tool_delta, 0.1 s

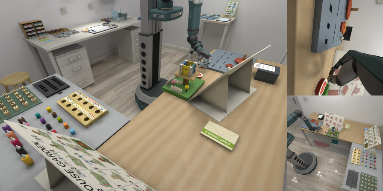R 412 510 970, -27 59 -76, 94 0 -34, 9, tips 15 29 125, 16 61 126, 7 44 69. Base. Camera 1357, -1 62 79, 100 2 0

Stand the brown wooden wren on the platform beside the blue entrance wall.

R477493495503506508491t501506499i501495499m500500500 B500500500
